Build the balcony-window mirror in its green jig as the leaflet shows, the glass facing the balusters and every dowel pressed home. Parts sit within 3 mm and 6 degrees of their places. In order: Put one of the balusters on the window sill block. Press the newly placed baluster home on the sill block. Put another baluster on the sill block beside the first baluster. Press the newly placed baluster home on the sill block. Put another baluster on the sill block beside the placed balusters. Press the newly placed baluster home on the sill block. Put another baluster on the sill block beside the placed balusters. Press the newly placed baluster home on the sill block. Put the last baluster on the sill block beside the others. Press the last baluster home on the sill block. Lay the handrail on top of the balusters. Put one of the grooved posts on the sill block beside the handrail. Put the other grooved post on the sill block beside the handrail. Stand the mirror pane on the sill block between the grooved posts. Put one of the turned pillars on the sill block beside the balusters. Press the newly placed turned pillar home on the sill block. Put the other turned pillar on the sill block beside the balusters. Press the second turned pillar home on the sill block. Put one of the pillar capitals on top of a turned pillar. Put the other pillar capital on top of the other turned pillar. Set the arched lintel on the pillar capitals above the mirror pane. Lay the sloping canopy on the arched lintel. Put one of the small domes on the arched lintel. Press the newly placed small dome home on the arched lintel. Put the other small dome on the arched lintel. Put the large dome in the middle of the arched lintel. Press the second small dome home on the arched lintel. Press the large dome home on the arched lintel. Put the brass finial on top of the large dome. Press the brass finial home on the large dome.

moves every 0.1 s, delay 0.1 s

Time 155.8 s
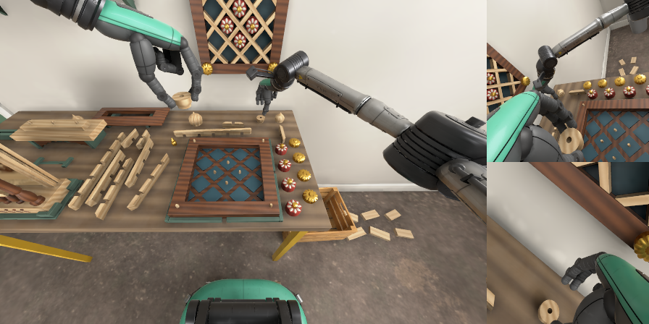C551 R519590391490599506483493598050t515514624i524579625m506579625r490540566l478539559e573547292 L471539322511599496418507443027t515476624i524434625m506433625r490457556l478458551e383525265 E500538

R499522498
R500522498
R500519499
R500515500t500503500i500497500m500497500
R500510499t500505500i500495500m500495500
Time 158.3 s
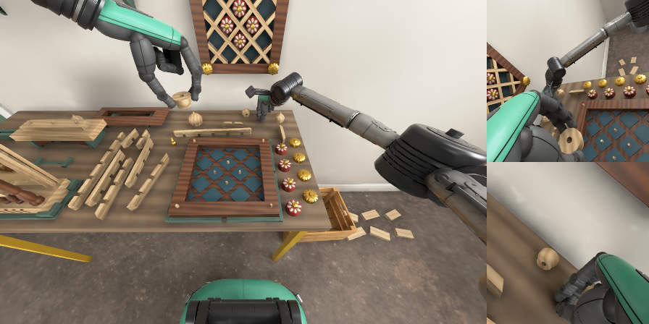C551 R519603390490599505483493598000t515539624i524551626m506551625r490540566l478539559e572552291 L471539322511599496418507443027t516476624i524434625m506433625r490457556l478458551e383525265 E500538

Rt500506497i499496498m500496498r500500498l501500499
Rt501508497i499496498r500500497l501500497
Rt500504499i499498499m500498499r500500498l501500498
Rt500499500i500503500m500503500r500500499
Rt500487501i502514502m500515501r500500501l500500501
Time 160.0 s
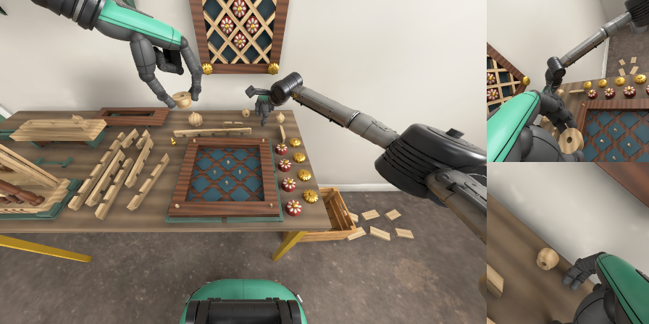C551 R519602390490599505483493598050t515514624i523579626m506579626r490540566l479539559e572551291 L471539322511599496418507443027t516476624i524434625m506433625r490457556l478458551e383525265 E500538

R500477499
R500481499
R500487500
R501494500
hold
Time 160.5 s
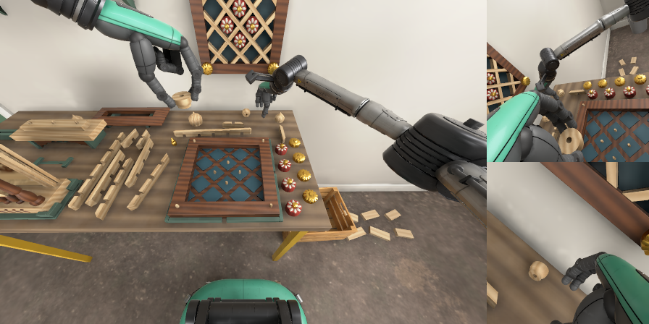C551 R519592390490599505483493598050t515514624i523579626m506579626r490540566l479539559e573547292 L471539322511599496418507443027t515476624i524434625m506433625r490457556l478458551e383525265 E500538

hold
hold
hold
R497499501500504501500
R494499503500508502500
R491498506501512502500
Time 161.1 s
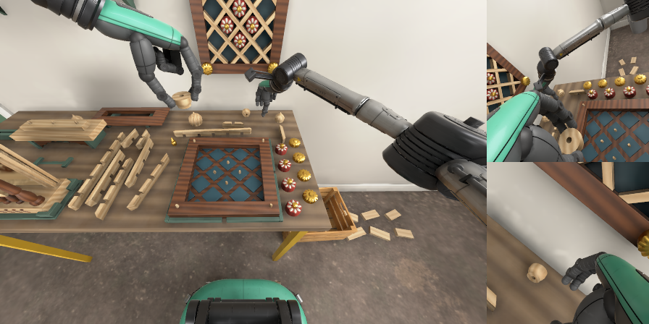C551 R517591391489599506489493599050t515514624i523579626m506579626r490540566l479539559e572547293 L471539322511599496418507443027t515476624i524434625m506433625r490457556l478458551e383525265 E500538

R488498507501515503500 Lt502485497
R487498507501517504500
R487499507500518504500
R487499507500518504500
R487498507501518504500
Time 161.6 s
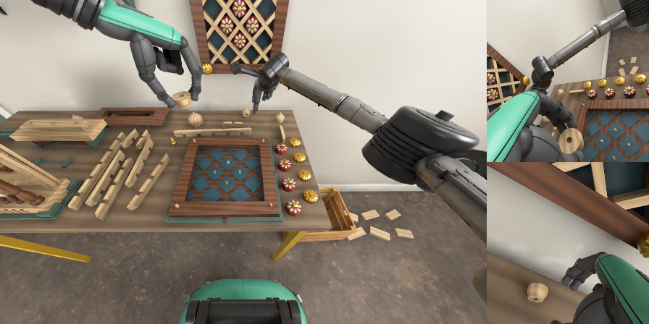C551 R512591395485598510516492598050t515514624i523579626m506579626r490540566l479539559e564546294 L471539322511599496418507443027t515476624i524434625m506433625r490457556l478458551e383525265 E500538

R488498507501517503500
R488498507501516503500
R489499506501514503500
R491499505501512502500
R494499503500509501500
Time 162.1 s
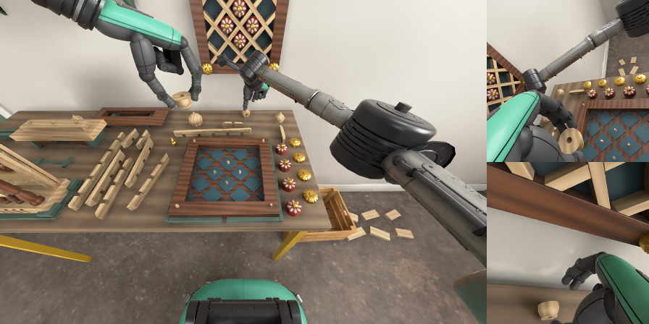C551 R506590399483597516544493590050t515514624i523579626m506579626r490540566l479539559e549543295 L471539322511599496418507443027t515476624i524434625m506433625r490457556l478458551e383525265 E500538

R496499502500506501500
R498499501
hold
hold
hold
hold
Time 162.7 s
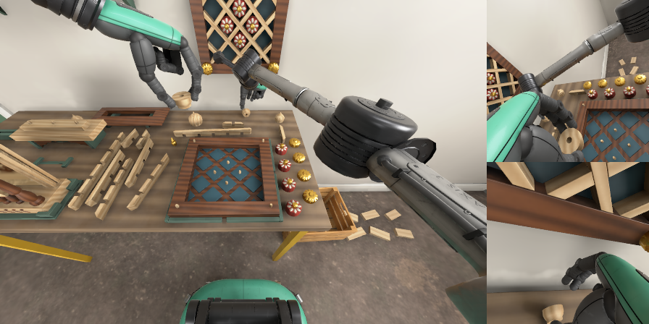C551 R504590400483597517550493586050t515514624i523579626m506579626r490540566l479539559e541542295 L471539322511599496418507443027t515476624i524434625m506433625r490457556l478458551e383525265 E500538

R500500500500497499500
R500501499500494498500e508498502
R500502499499492498500
R500502499499491497500
R500501499499491497500
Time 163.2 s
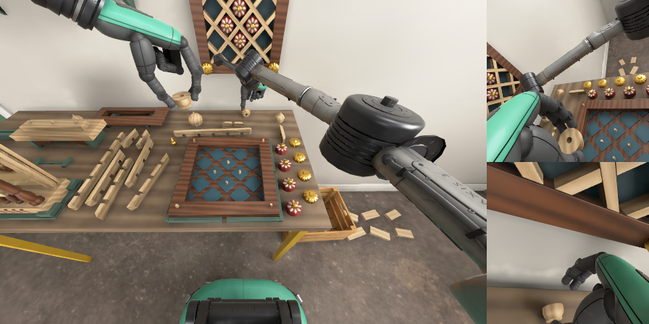C551 R504590400484598515542493590050t515514624i523579626m506579626r490540566l479539559e543541295 L471539322511599496418507443027t515476624i524434625m506433625r490457556l478458551e383525265 E500538

R500502498499491497500
R500502498498491498500
R500502499499491498500
R500501499499491497500
R500502499499491497500
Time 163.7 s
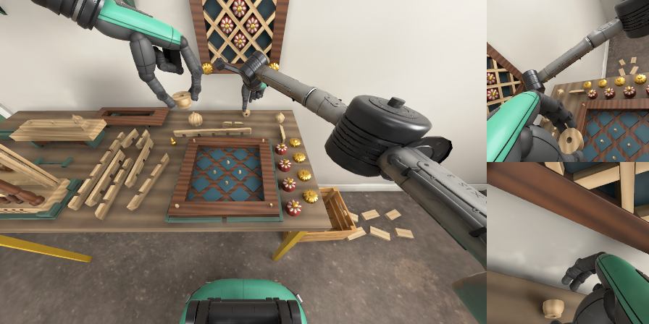C551 R504592399487599511526493596050t515514624i523579626m506579626r490540566l479539559e546542295 L471539322511599496418507443027t515476624i524434625m506433625r490457556l478458551e383525265 E500538

R500501499499491497500
R500502499499491497500
R500502498499491497500
R500502498499491498500
R500502499499491498500
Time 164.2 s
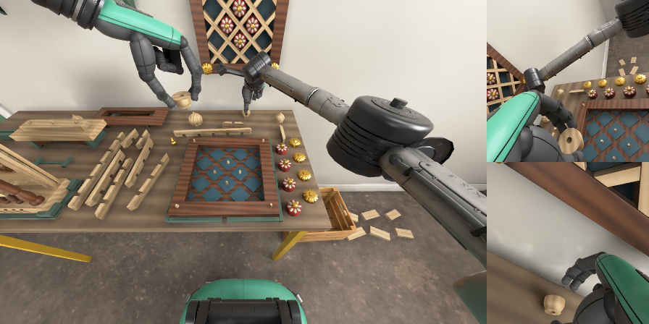C551 R504593398491599507510494599050t515514624i523579626m506579626r490540566l479539559e547542295 L471539322511599496418507443027t515476624i524434625m506433625r490457556l478458551e383525265 E500538

R499502499498492497500
R499505498499493497500
R500508498499494498500
R501512499499496499500
R500512499
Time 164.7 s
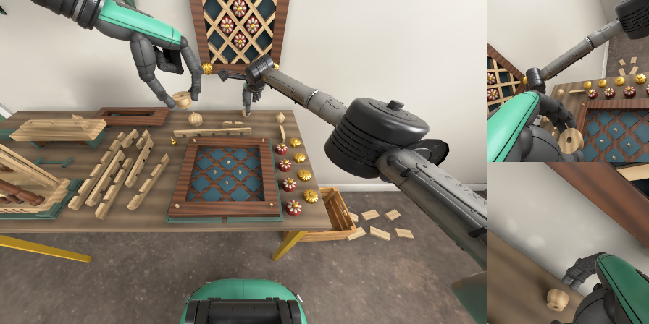C551 R504597397495600503496497600050t515514624i523579626m506579626r490540566l479539559e545543295 L471539322511599496418507443027t515476624i524434625m506433625r490457556l478458551e383525265 E500538

R500508496
R500503493
R501499491
R501498490
R501498491
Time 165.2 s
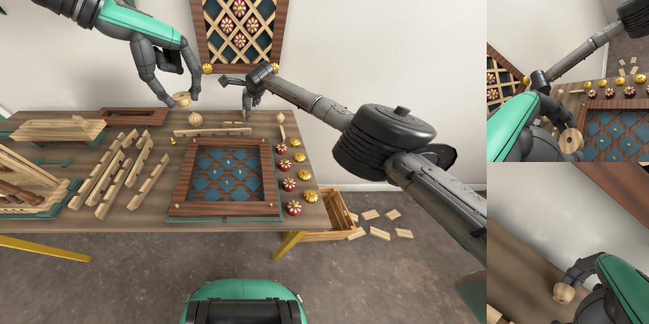C551 R504599394495600503496496600050t515514624i523579626m506579626r490540566l479539559e552545295 L471539322511599496418507443027t515476624i524434625m506433625r490457556l478458551e383525265 E500538

R500498491
R500497491
R501497490
R501498490
R501497491
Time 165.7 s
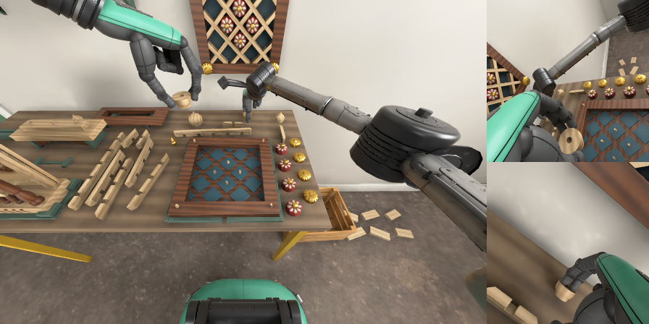C551 R504598389495600503496496600050t515514624i523579626m506579626r490540566l479539559e558546295 L471539322511599496418507443027t515476624i524434625m506433625r490457556l478458551e383525265 E500538

R501495493
R500492495
R500488500500499501500
R500486505501497501500
R500489511502494502500
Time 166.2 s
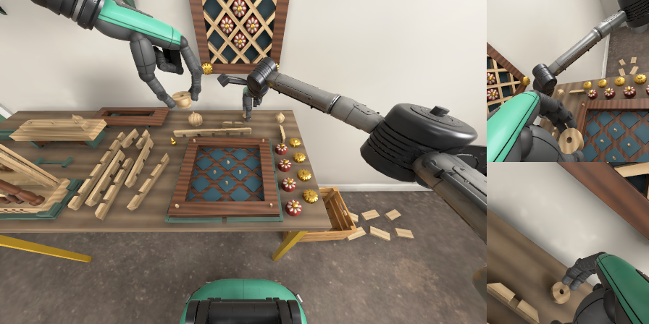C551 R505594388494600503495496600050t515514624i523579626m506579626r490540566l479539559e563545295 L471539322511599496418507443027t515476624i524434625m506433625r490457556l478458551e383525265 E500538

R499492514502492502500
R500494513502493502500
R500495510501495502500
hold
R500498502501499500500
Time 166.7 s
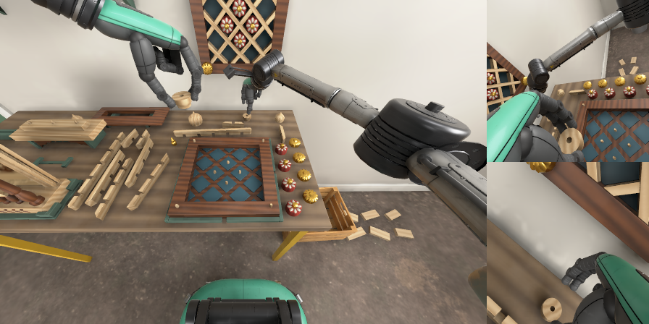C551 R504590394491599505484494599050t515514624i523579626m506579626r490540566l479539559e559543295 L471539322511599496418507443027t515476624i524434625m506433625r490457556l478458551e383525265 E500538

hold
Lt503485496
R500501500
R501508500
R501516500499500501500
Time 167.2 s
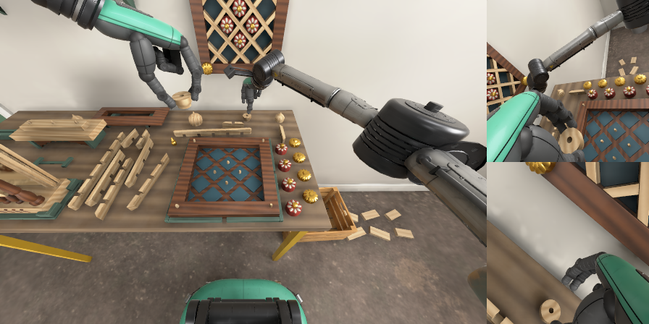C551 R504591394491599506483493598050t515514624i523579626m506579626r490540566l479539559e559544295 L471539322511599496418507443027t517476624i524434625m506433625r490457556l478458551e383525265 E500538

R501521500
R500522501
R500519500 Lt500485496
R500514500t500504500i500497499m500496499
R500508499t500506500i500495499m500494499
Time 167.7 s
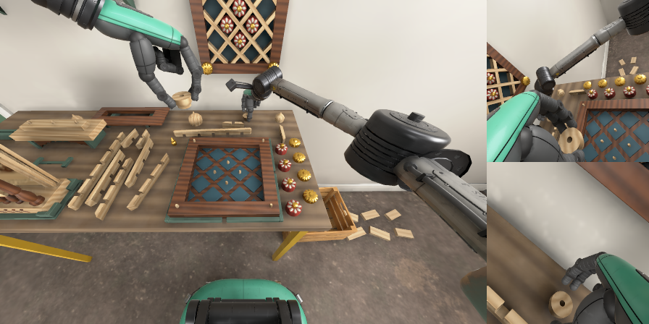C551 R505602394490599505483494598048t515515624i523578625m506578626r490540566l479539559e557548295 L471539322511599496418507443027t517476624i524434625m506433625r490457556l478458551e383525265 E500538

R500503500i500495500m500495500
R500500500t500504500i500496500m500496500
Rt500504500i500496500m500496500
Ri500496500m500495500
Rt500504500i500496500m500495500
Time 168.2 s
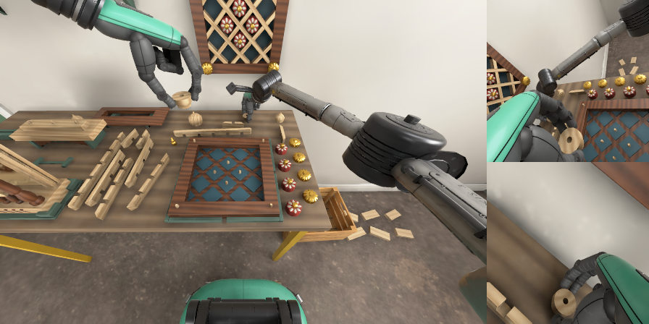C551 R505603394490599505483494598035t515522624i523572625m506571625r490540566l479539559e556548295 L471539322511599496418507443027t516476624i524434625m506433625r490457556l478458551e383525265 E500538

Rt500504500i500496500m500495500
Rt500499500i500496500m500498500
Rt500501500i500501500m500499500
Rt500507499i500499500m500497499r500500499
Rt501514497i500497499m500495498r500500497l500500497 Lt500485497
Rt501515496i499494498m500494497
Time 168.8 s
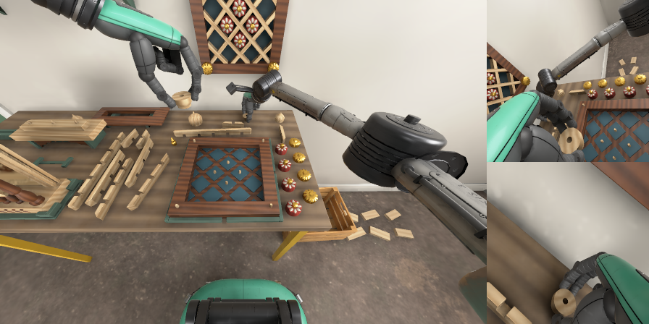C551 R505603394490599505483494598030t515523624i523569625m506567626r490540566l479539559e556548295 L471539322511599496418507443027t516476624i524434625m506433625r490457556l478458551e383525265 E500538

R500498500t501513497m500493498r500500497l501500497
R500489499t501513497i499492498m500492497r500500497l501501498
R501477497500499500500l501501498
R505468486500496500500r500500497l500500498
R509466472500493500500i499494499l500500498
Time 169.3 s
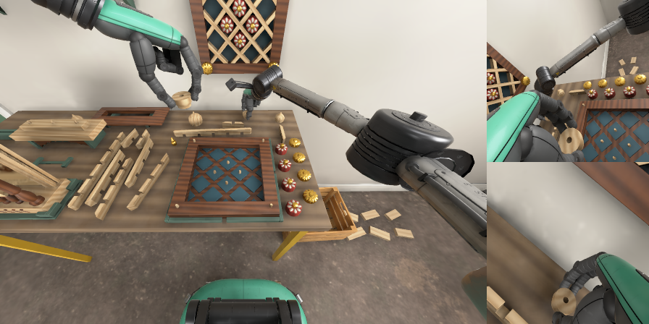C551 R505596393490599505482493598027t516525624i524568625m506567625r490540561l479540555e562545295 L471539322511599496418507443027t516476624i524434625m506433625r490457556l478458551e383525265 E500538

R512466463500492500500t500514497r500501497l500500498
R512467460500491500500
R512467459499490500500r500501498l500501498
R512467459499489500500
R513468459499490500500
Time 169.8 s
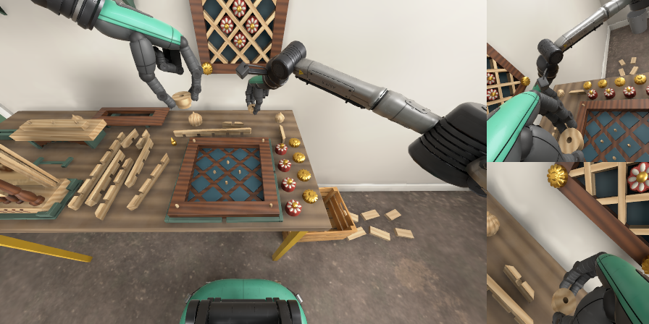C551 R510581376489599505469492595028t515525624i523568625m506567625r490541557l479540552e582542290 L471539322511599496418507443027t516476624i524434625m506433625r490457556l478458551e383525265 E500538

R513468459499490500500r499501499l500501499
R512468459498490500500
R512467459498490500500
R512468459499489500500
R512468460499489500500
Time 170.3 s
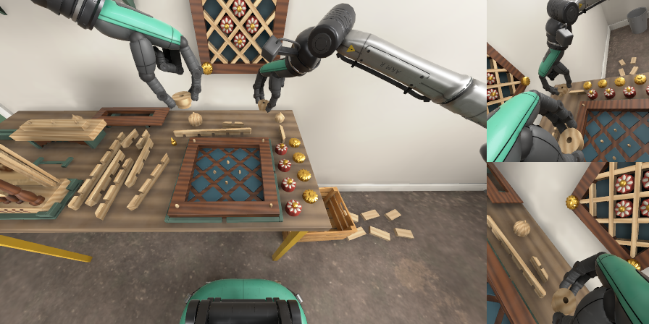C551 R516564354489599502453493588028t515525624i523568625m506567625r490542556l478542551e598537281 L471539322511599496418507443027t516476624i524434625m506433625r490457556l478458551e383525265 E500538

R512468460499490500500
R512468460499490500500
R512468460499490500500
R512469461499490500500
R511473466499491500500
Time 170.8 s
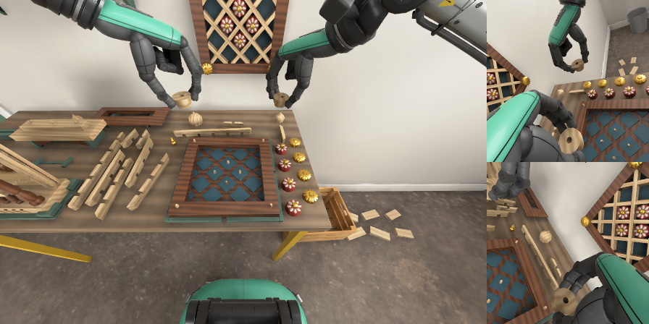C551 R523546331488599501437492577028t515525624i523568625m506567625r490542556l478542551e611531269 L471539322511599496418507443027t516476624i524434625m506433625r490457556l478458551e383525265 E500538

R509480472499493500500e510491487
R505493482499495500500
R502504491
R501505496
R501502499
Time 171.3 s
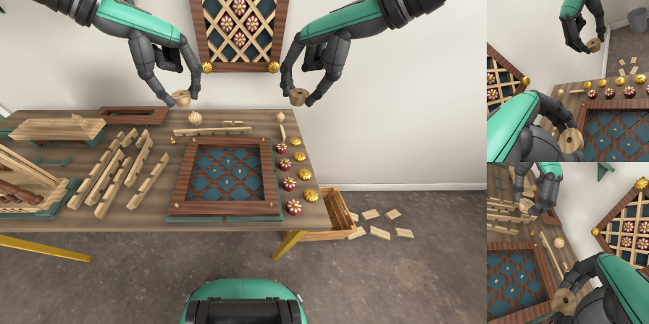C551 R526540320488599499430493571028t515525624i523568625m506567625r490542556l478542551e614529264 L471539321511599496418507443027t516476624i524434625m506433625r490457556l478458551e383525265 E500538

hold
hold
hold
B500502500
B499507500
Rt502514496m500493498r500501500 B498513500
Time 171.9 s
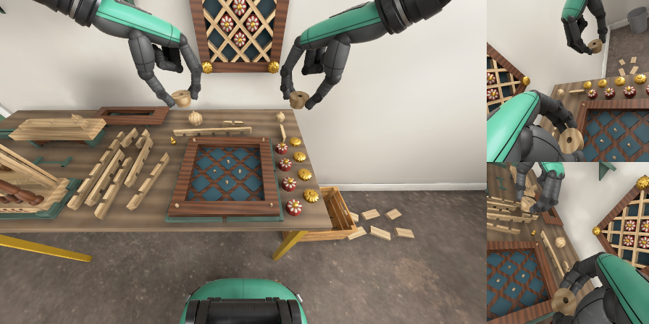C551 R526540320488599499430493571028t515525624i523568625m506567625r490542556l478542551e614529264 L471539321511599496418507443027t516476624i524434625m506433625r490457556l478458551e382525265 E500538

B497518500
R497499499 B496523500
B496528500
B495533500
B494537500
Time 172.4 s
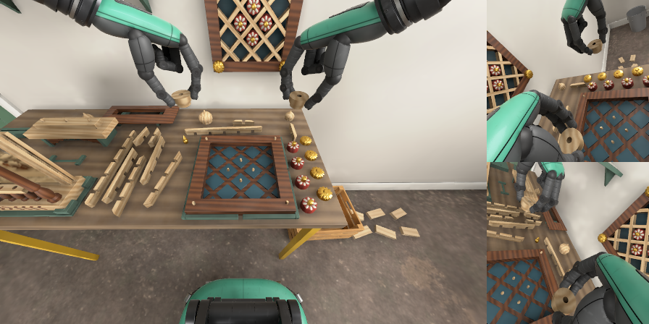C551 R526540320488599499430493571028t516525624i523568625m506567625r490543556l478542550e614529264 L471539321511599496418507443027t516476624i524434625m506433625r490457556l478458551e382525265 E500538

B493542500
B493546500
B493550500
B492553500
B491556500
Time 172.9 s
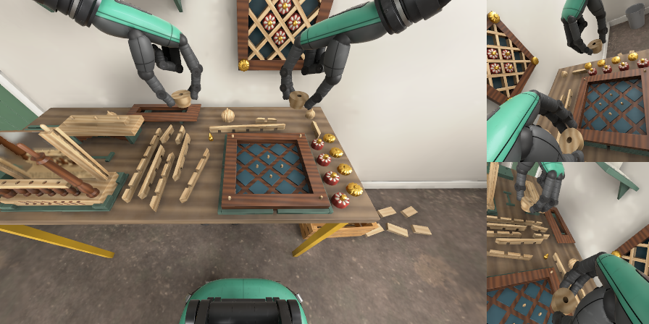C551 R526540320488599499430493571028t516525624i523568625m506567625r490543556l478542550e617529265 L471539321511599496418507443027t516476624i524434625m506433625r490457556l478458551e385525265 E500538

B491558500
B491560500
B491562500
B490564500
Rt500514497i499493499 B490564500
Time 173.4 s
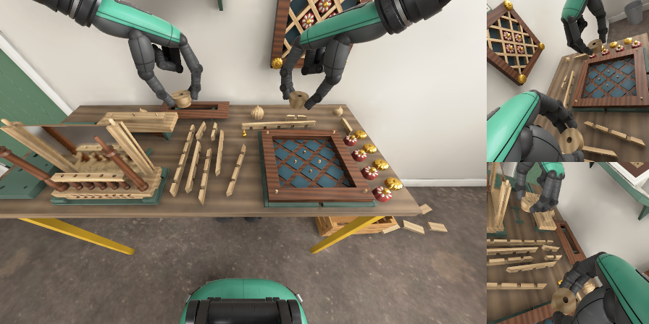C551 R526540320488599499430493571028t516525624i523568625m506567625r490543556l478542550e618529265 L471539321511599496418507443027t516476624i524434625m506433625r490457556l478458551e386525265 E500538

B490564500
B491564500
B490563500
B490562500
B491560500
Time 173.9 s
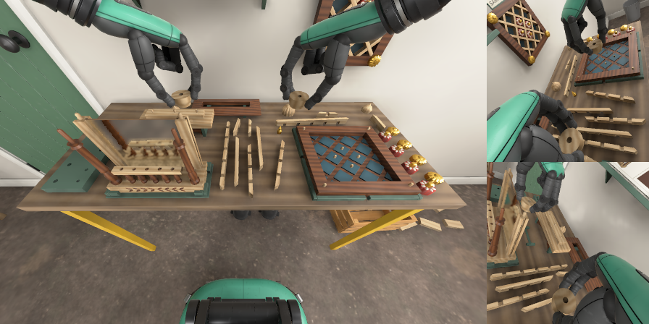C551 R526540320488599499430493571028t515525624i523568626m506567625r490543556l478542550e614529264 L471539321511599496418507443027t516476624i524434625m506433625r490457556l478458551e383525264 E500538

B491558500
B491556500
B492553500
B493550500
B493546501
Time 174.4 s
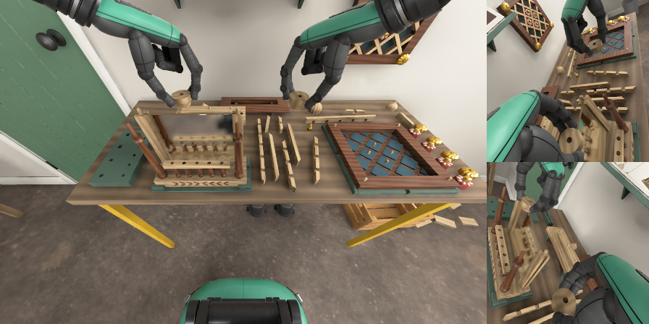C551 R526540320489599499430493571028t515525624i523568626m506567625r490543556l478542550e617529265 L471539321511599496418507443027t516476624i524434625m506433625r490457556l478458551e386525265 E500538

B493542500
B494538500
B495533500
B496528500
B496523500
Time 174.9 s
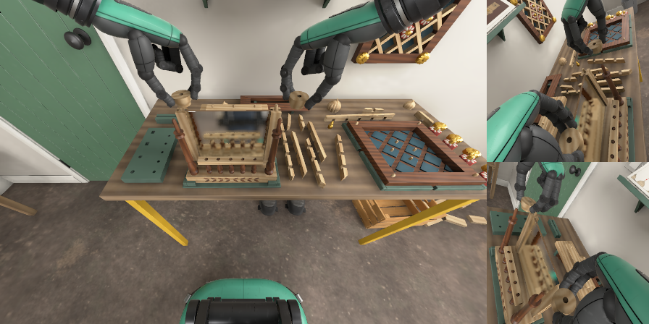C551 R526540320489599499430493571028t515525624i523568626m506567625r490543556l478542550e616529265 L471539321511599496418507443027t516476624i524434625m506433625r490457556l478458551e385525265 E500538

B497518500
B498513500
B499508500
hold
hold
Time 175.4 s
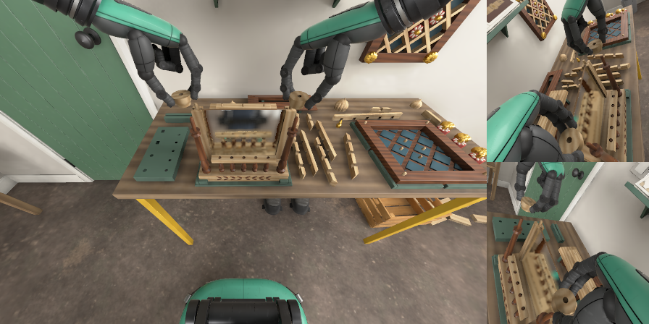C551 R526540320489599499430493571028t515525624i523568626m506567625r490543556l478542550e615529264 L471539321511599496418507443027t516476624i524434625m506433625r490457556l478458551e383525265 E500538

hold
hold
hold
R500503498 L500503498
R502507496 L502507496
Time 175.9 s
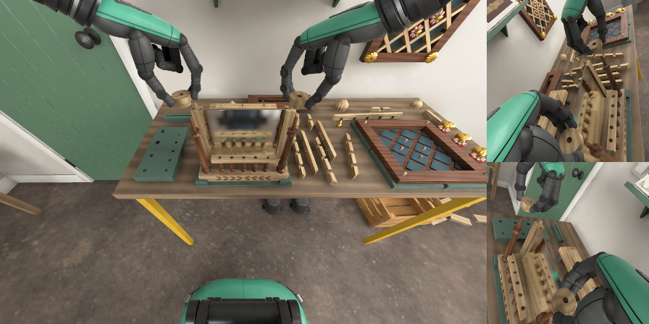C551 R526540320488599499430493571028t515525624i523568626m506567625r490543556l478542550e614529264 L471539321511599496418507443027t516476624i524434625m506433625r490457556l478458551e383525265 E500538

R503508496 L502508496
R502506497500500499500 L502505497
R500504498 L500503498
L500501499
hold
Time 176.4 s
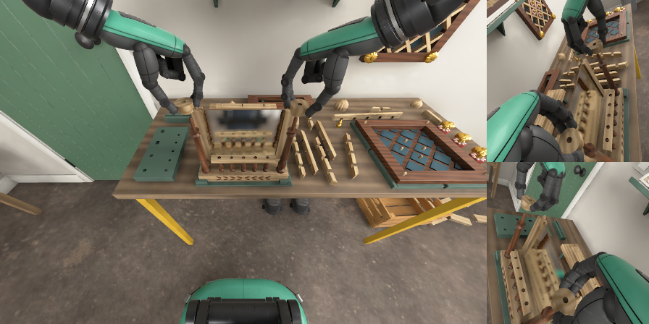C551 R526544319489599499430493571028t515525624i523568626m506567625r490543556l478542550e616530262 L471542320511599496418507443027t516476624i524434625m506433625r490457556l478458551e382526264 E500538

hold
R501499500
R502500502500500501500 L502501499502500501500
R502501504 L504502499504500501500
R502502503501500501500 L504503499503500501500
R501504502 L502504499
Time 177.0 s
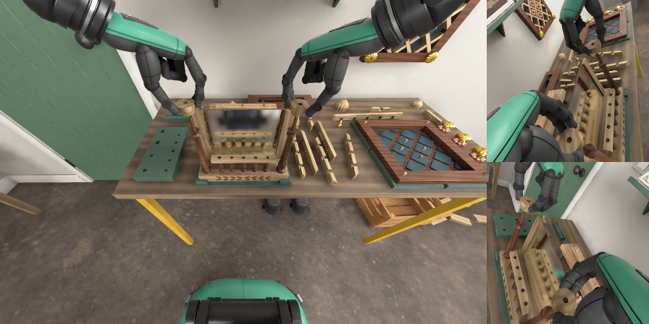C551 R527544320488599499430493571028t515525624i523568626m506567625r490543556l478542550e616531262 L472542320510600499418508444027t516476624i524434625m506433625r490457556l478458551e382526264 E500538

R501505500 L501504499
R500506500 L500505500
R500506500 L499505500
R500506499 L500505500
R500505499 L500505500
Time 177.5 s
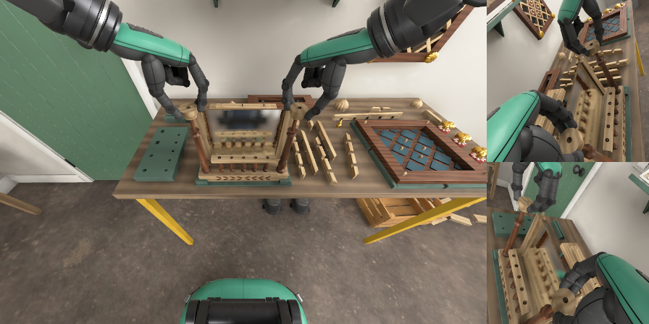C551 R527547320488599499430492571028t515525624i523568626m506567625r490543556l478542550e617532261 L473545320509600500418508443027t516476624i524434625m506433625r490457556l478458551e382527263 E500538

R500505500 L500505500
R500505500 L500505500
R500506500 L500505500
R500506500 L500505500
R500505500 L500505500
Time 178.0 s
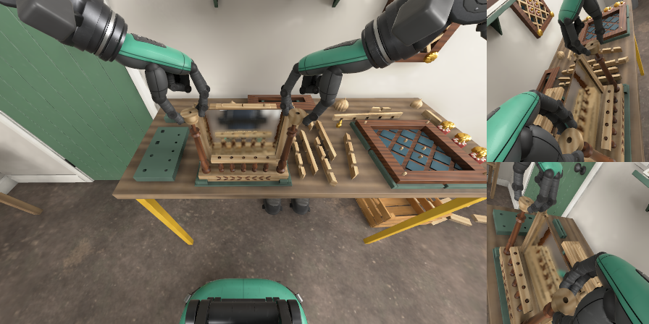C551 R527550320488599499430492571028t515525624i523568626m506567625r490543556l478542550e617533260 L473548320510600500418508443027t516476624i524434625m506433625r490457556l478458551e381528263 E500538

R500505500 L500505499
R500506500 L500505499
R500506500 L500505500
R500505500 L500505500
R500505500 L500505500
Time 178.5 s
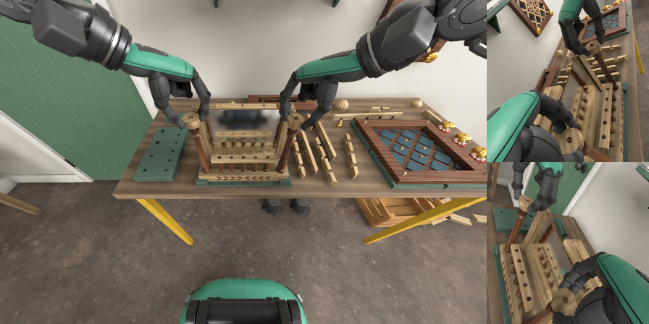C551 R527553320488599499430492571028t515525624i523568626m506567625r490543556l478542550e617534260 L473550320509600500418508443027t516476624i524434625m506433625r490457556l478458551e381529262 E500538

R500506500 L500505500
R500505500 L500505500
L500505500
L500504500
hold
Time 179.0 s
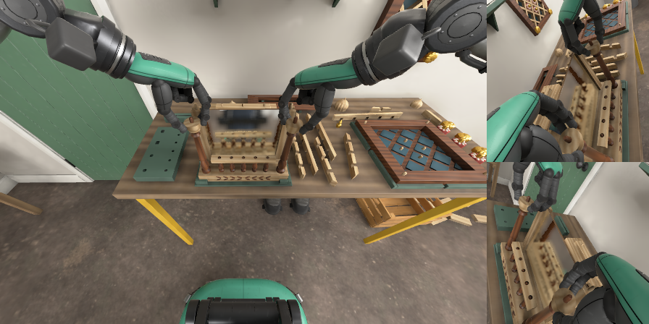C551 R527555320488599499430492571028t515525624i523568626m506567625r490543556l478542550e618534259 L473553320509600500418508443027t516476624i524434625m506433625r490457556l478458551e381530262 E500538

hold
hold
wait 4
R500499500t501507499i500496499m500496499 Lt500492498i499503499m500503499
Rt500501500i500499500m500499500 L499499500t501500500i500501500m500501500
R500499500t500499500i500501500m500501500 Lt500501500i500499500m500499500
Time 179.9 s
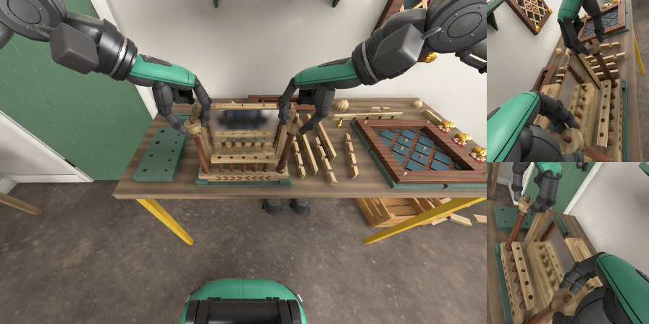C551 R527555320488599499430492571028t515525624i524568626m506567625r490543556l478542550e618534259 L473554320509600500418508443028t516476624i524434625m506433625r490457556l478458551e381530262 E500538

R500499500t500499500i500502500m500502500 L500499500t500501500i500498500m500498500
Rt500498500i500503500m500503500 Lt500502500i500498500m500498500
Rt500498500i500503500m500503500 Lt500502500i500497500m500497500
Rt500494500i500507500m500507500r500499502l500499503 Lt500506500i500492500m500493500r500502504l501502502
Rr500498506 Lt499504500r500501503l501503503
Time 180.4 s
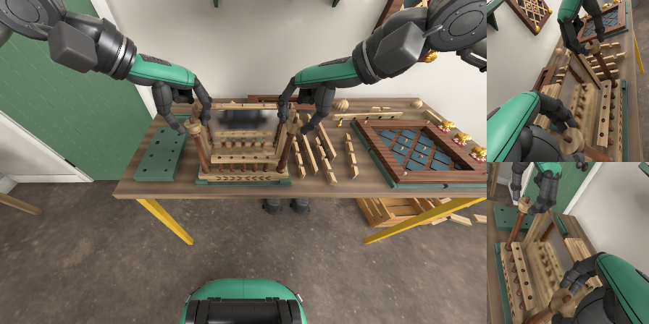C551 R527555320488599499430492571034t515522624i524571626m506571626r490543556l478542550e618534259 L473553320509600500418508443034t516479625i524431625m507430625r490457556l478458551e380530262 E500538

Rr500499505l501498506 Lr500502507l500502505
R500499500t499500500i500499500m500501500l501499503 L500499500t499500500i499499500m500499500r500500504
R500490501t500497500i500502500m500503500r500500502l501498503 L500490502t500503500i499497500m500497500r500500504l500500503
R500479503499501500500r500500502l501499503 L500479506500498500500r500500502
R499472514499505501500i500503500r500500502 L501478519499492499500r500500502l501500502e509488512
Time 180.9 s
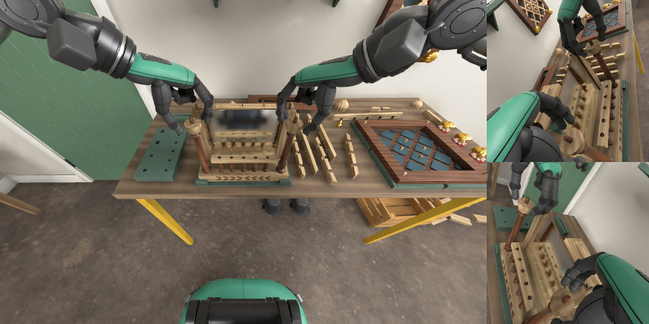C551 R527553320488599499430492571045t515517625i524576626m506577626r490541562l479539556e617534260 L473552320510600500418508443045t515483625i524423625m507423625r490459563l478461557e381530262 E500538

R498471529499511501500r500500502l500500502 L503483535499485498500e513489518
R496481542498515502500r500500502e481491526 L504490545498481498500r500501501l500500502
R495494550498517502500e479494526 L504495547498481498500r500501501l500500501
R495503554499518502500r500499501e478496524 L503499547498481498500r500501501
R496509552499518502500r500499501 L503504547499480498500
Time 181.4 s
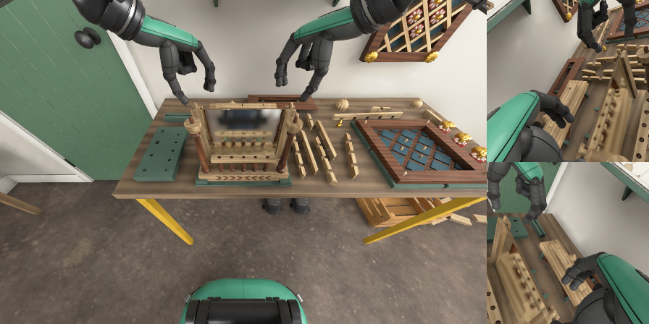C551 R526543337485599499446493584050t515514624i524579626m506579626r490541565l479539559e609530271 L474544337513599499435508425050t515486625i523421625m507421625r490459565l478461559e388525271 E500538

R496517550499518502500 L504511547499480498500
R496524548499517502500 L504518546499480498500
R496530545499516502500 L503525546499480497500
R496534542500515502500 L503530546499480497500
R497537539500514502500 L504533544499481498500
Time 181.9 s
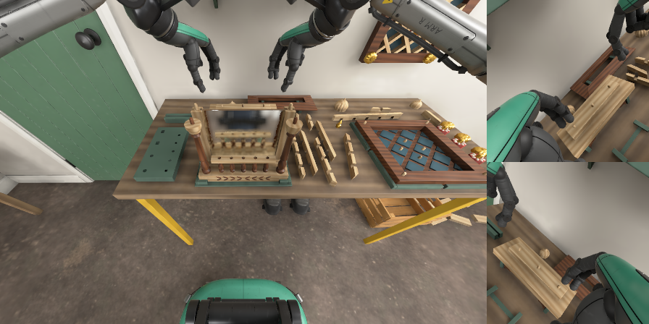C551 R524554365481598500477495597050t515514625i524579626m506579626r490540566l479539559e595533284 L477553365518598500469506405050t515486625i523421625m507421625r490460566l478461559e402527284 E500538

R497537538500513502500 L504534542499482498500e528507518
R497533534500512501500 L503533537499484498500
R497528528500510501500 L502529531500486499500
R498520520500508501500 L501523519500491500500
R499514514500505500500 L501518508501496500500
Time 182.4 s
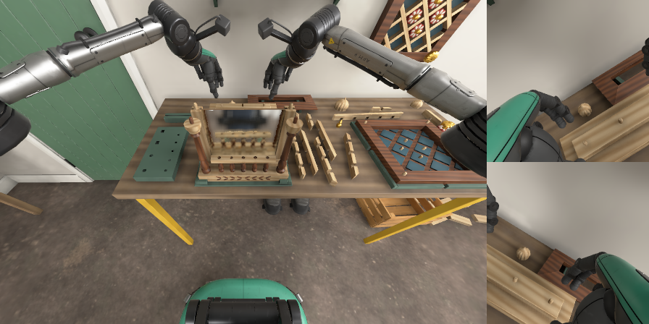C551 R522571382479598503497497600050t515514625i524579626m506579626r490540566l479539559e584537289 L479569384520598502497503400050t515486625i523421625m507421625r490460566l478461559e415530291 E500538

R500508507501503500500 L500511502
hold
hold
hold
R500508500500500499500 L499508500500499499500
